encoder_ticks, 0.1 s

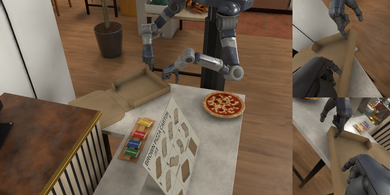R joints 66 42 -85 117 55 -78 -10, 396 -120 77, -3 0 -100, 63 77 -2, 49, tips 15 3 124, 15 91 125, 6 44 74, -10 40 66, -22 39 60. L joints 55 36 -76 110 55 -79 -22, 416 83 67, -1 -4 -100, -50 86 -3, 49, tips 15 -3 125, 15 -90 125, 6 -44 74, -10 -40 66, -21 -39 60. Torso joints 519. Base. Camera 1433 1200 1121, -47 -63 -62, -78 63 -5
2803,2525,1083,3378,2669,1161,1930,49,15,3,124,15,91,125,6,44,74,-10,40,66,-22,39,60,2673,2456,1186,3294,2670,1152,1800,49,15,-3,125,15,-90,125,6,-44,74,-10,-40,66,-21,-39,60,519,0,0,2048

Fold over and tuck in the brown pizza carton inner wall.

2812,2512,1067,3366,2657,1174,1919,50,15,3,125,15,91,125,6,44,73,-10,40,66,-21,39,60,2653,2463,1181,3275,2656,1144,1813,52,15,-2,124,16,-95,125,6,-44,75,-10,-40,66,-22,-39,59,518,0,0,2048
